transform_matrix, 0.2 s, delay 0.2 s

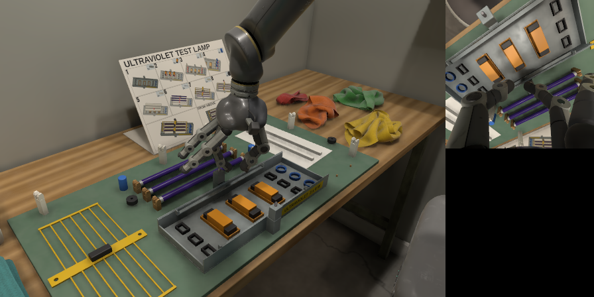R 554 -99 118, 4 6 -100, 69 72 7, 18, tips 0 -23 175, 30 122 160, 0 18 176, -30 123 158. Base. Camera 170 484 565, 51 -70 -50, -81 -59 1
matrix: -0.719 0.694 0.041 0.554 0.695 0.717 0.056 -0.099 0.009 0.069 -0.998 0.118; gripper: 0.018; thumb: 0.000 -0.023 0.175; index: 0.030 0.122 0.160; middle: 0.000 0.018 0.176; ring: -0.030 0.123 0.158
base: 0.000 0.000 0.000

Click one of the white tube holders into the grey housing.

matrix: -0.154 0.985 0.071 0.587 0.988 0.154 0.015 -0.211 0.004 0.073 -0.997 0.118; gripper: 0.026; thumb: 0.000 -0.025 0.176; index: 0.030 0.124 0.157; middle: 0.000 0.024 0.178; ring: -0.030 0.124 0.157
